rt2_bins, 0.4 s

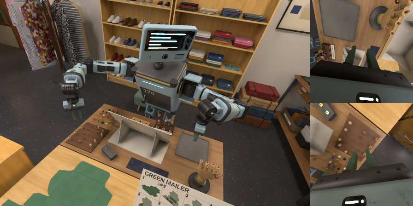R 562 -334 989, 6 7 -100, 79 -61 0, 25. L 383 393 1056, 1 0 -100, 99 11 1, 32. Base. Camera 1020 377 1703, -74 -30 -60, -44 89 10

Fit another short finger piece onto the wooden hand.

0 163 95 72 121 135 132 197 128 128 128 128 128 128 181 128 128 128
